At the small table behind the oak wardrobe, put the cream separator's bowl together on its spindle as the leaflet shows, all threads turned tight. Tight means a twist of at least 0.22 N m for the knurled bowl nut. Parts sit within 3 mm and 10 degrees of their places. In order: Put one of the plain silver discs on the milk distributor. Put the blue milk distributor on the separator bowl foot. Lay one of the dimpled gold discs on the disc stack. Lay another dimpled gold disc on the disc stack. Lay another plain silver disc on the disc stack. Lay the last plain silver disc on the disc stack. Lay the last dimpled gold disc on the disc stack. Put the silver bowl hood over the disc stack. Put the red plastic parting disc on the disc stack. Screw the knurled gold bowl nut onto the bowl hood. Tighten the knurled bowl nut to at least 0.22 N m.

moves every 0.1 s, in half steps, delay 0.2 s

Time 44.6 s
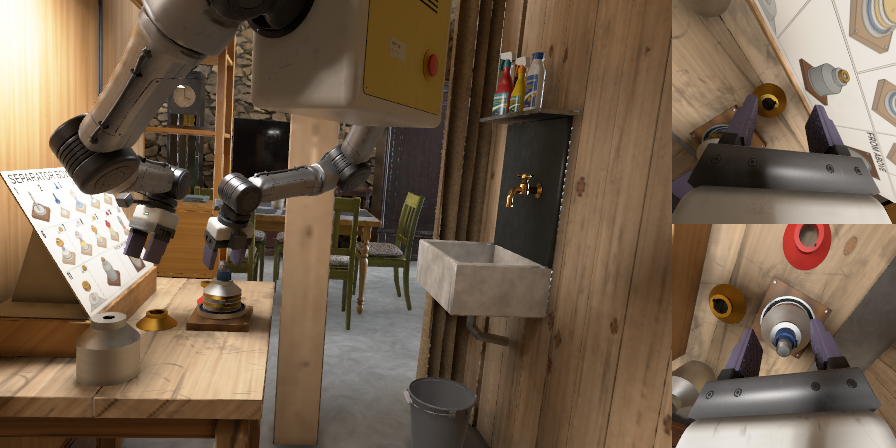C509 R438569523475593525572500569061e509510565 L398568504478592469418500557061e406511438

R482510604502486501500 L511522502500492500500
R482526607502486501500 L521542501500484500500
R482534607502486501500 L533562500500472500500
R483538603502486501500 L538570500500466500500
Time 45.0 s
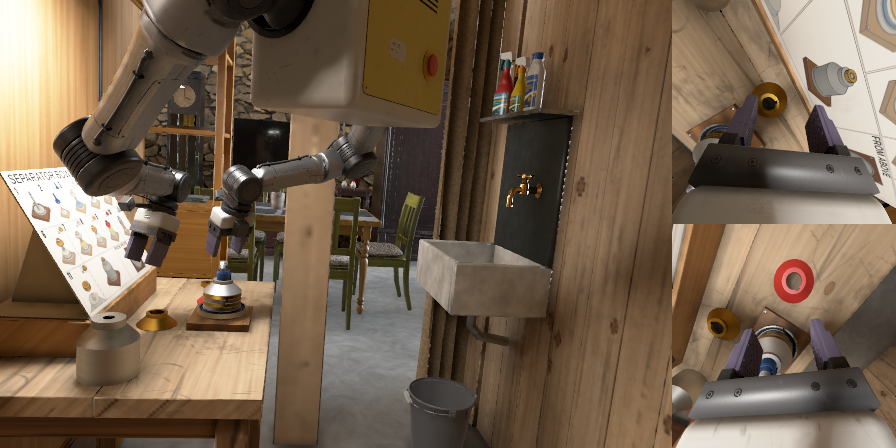C509 R434570544472593524566500575061e514502572 L400573504481593467414500551061e409513440

R483540603502488501500 L528566501500478500500
R485538595500492500500 L510552499500492500500
R488530572499496502500 L498534499
R490518546 L498520499
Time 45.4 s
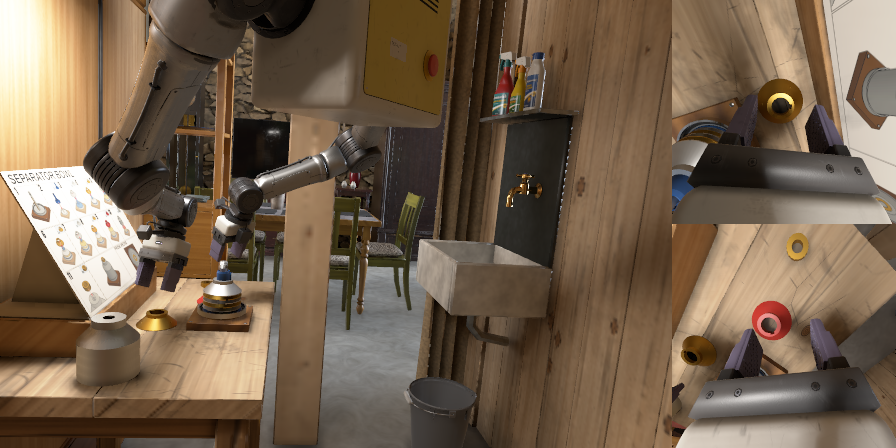C509 R431579568470593522559500581061e515499574 L406588504486592464407500536061e418517444

R496510521
L502502501
hold
L500500500
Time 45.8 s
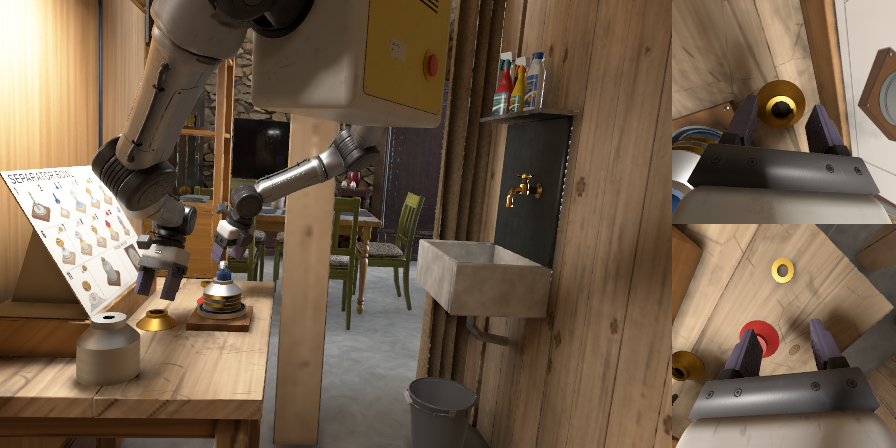C509 R430581572469593522559500581061e515499574 L406589504486592464407500537061e419517445

L500504500
L500520500
L501536498500498500500
L501538498
L500530500500500500460
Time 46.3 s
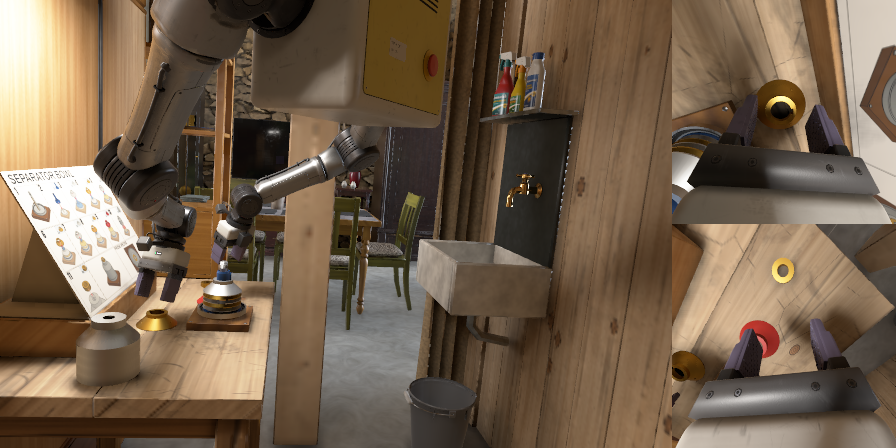C509 R430581572469593522559500581061e515499574 L406594504487592464407500536061e422517447

L499518502500500500460
L500510500502500501460
hold
hold
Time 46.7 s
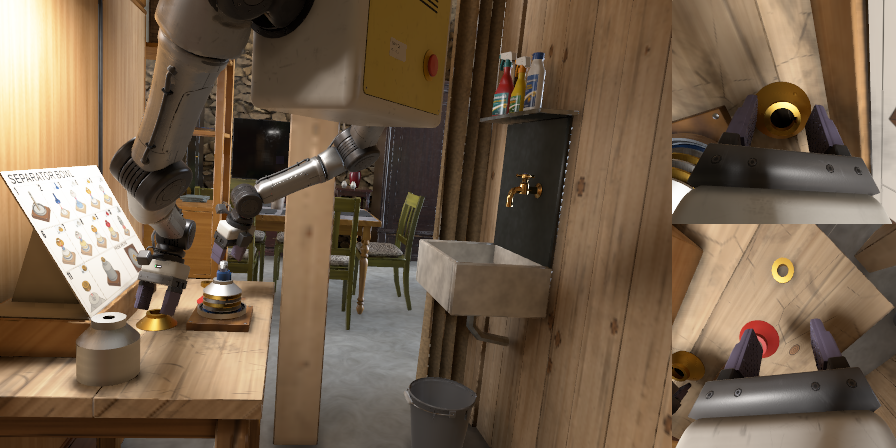C509 R430581572469593522559500581061e515499574 L406598504487592464407500536061e425517450

L500500500500500500460
L499500502498500499490
L500500500498500499490
L500500500500500500490
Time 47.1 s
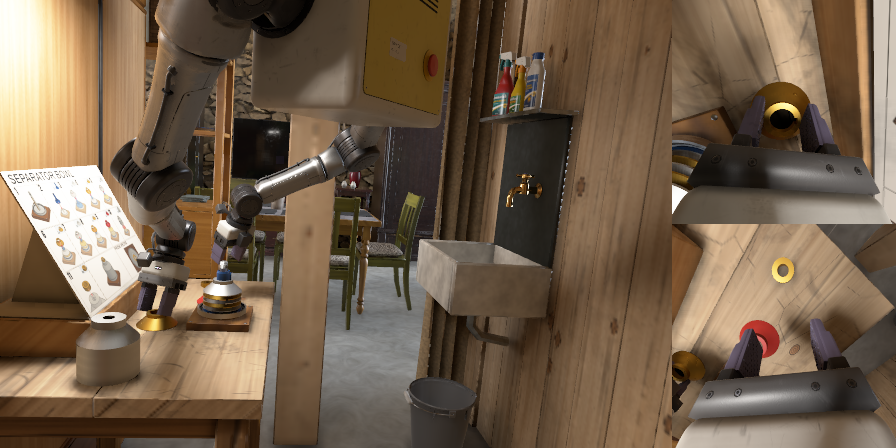C509 R430581572469593522559500581061e515499574 L406598504487592464407500536045e425517450

hold
hold
hold
L500476500500506500500
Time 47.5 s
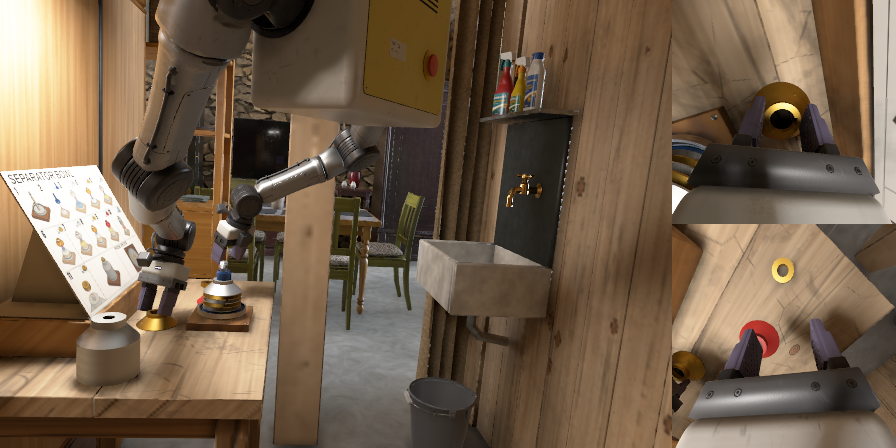C509 R430581572469593522559500581061e515499574 L406598504486592464407500536045e425517450

L499450502500516500500
L498436503500538500500e451494462
L503436507500560500500e448486463
L506442509500574500500
